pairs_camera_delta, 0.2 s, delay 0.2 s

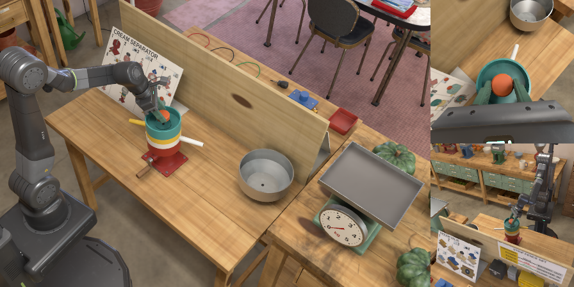R -194 -109 1589, 40 54 74, 12 77 -63, 48. Base. Camera 1423, 6 -64 -76

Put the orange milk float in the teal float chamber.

position x=-2 y=+17 z=+19 grip=-10 | base forward=+0 left=+0 turn_left=+0.0
